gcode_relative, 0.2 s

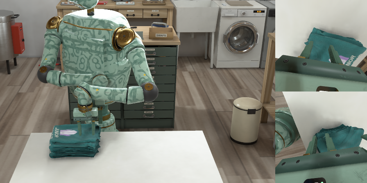R 211 177 892, 16 13 -98, 75 63 20, 27. L 366 218 905, -1 0 -100, 60 -80 -1, 50. Base. Camera 1612 1323 1803, -77 -51 -38, -55 83 1

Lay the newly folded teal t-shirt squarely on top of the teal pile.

T1 G91 G1 X-1.3 Y0.8 Z-1.4 A0.0 B-0.2 C0.9 S26.8
T2 G91 G1 X-0.2 Y0.4 Z-0.3
